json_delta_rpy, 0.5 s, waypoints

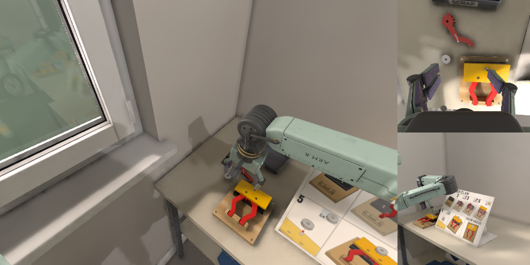R 624 87 83, 16 5 -99, -21 -97 -8, 99. Base. Camera 232 40 571, 68 36 -64, 47 -89 0

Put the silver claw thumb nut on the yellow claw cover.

{"arm": {"position": {"x": 17.7, "y": 48.0, "z": 0.3}, "rotation": {"roll": 3.3, "pitch": -9.5, "yaw": 0.1}, "grip": 0.42}, "base": {"forward": -0.2, "left": 0.0, "turn_left": 0.0}}
